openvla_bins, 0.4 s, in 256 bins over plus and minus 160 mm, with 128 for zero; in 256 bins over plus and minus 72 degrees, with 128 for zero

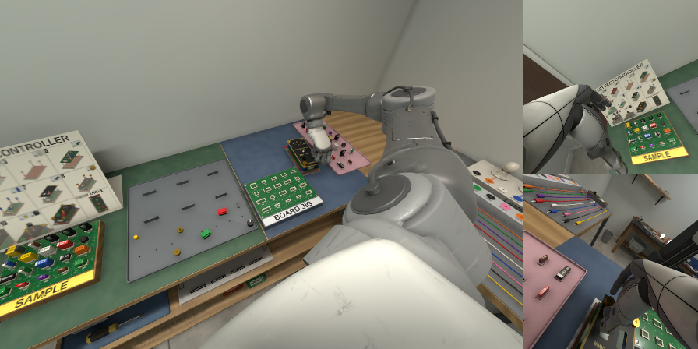R 245 -61 826, 0 66 75, 36 70 -62, 14, tips 16 30 122, 18 72 124, 7 47 80, -11 43 71. L -599 64 236, 0 66 75, 63 58 -51, 104, tips 9 10 133, 25 -112 135, 6 -113 135, -11 -113 131. Base. Head -39 48. Camera 638, 0 -66 -75

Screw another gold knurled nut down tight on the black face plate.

128 128 129 129 128 128 23 128 131 128 128 124 128 128 128 128 128 128 128 128 128 128 128 128 128 255 128 128 128 128 128 128 128 128 128 128 128 128 128 128 128 128 128
